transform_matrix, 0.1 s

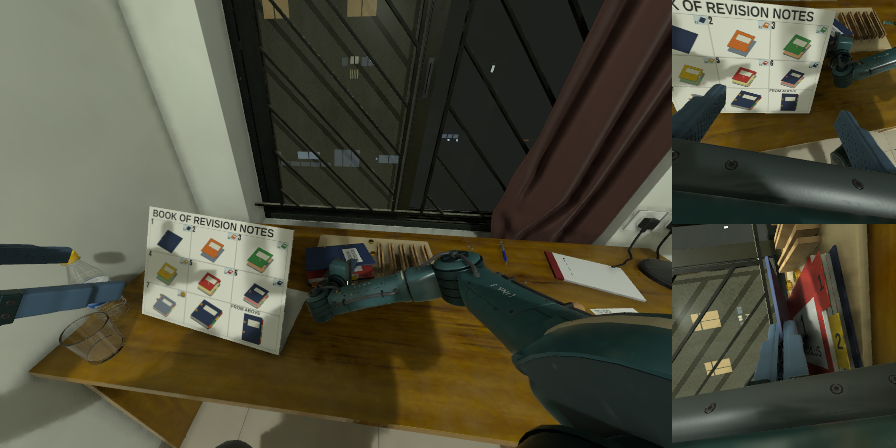R 570 -280 817, 66 -72 -21, -24 6 -97, 2. L 403 175 1113, 54 -56 -63, -75 -67 -5, 110. Base. Camera 112 -34 1306, 77 -32 -55, -38 -93 0
right matrix: -0.715 -0.238 0.658 0.570 -0.687 0.063 -0.724 -0.280 0.131 -0.969 -0.208 0.817; gripper: 0.002
left matrix: 0.390 -0.745 0.541 0.403 -0.495 -0.665 -0.559 0.175 0.776 -0.050 -0.629 1.113; gripper: 0.110
base: 0.000 0.000 0.000

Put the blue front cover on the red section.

right matrix: -0.716 -0.253 0.651 0.569 -0.684 0.067 -0.727 -0.279 0.140 -0.965 -0.221 0.817; gripper: 0.001
left matrix: 0.390 -0.745 0.541 0.403 -0.495 -0.665 -0.559 0.175 0.776 -0.050 -0.628 1.113
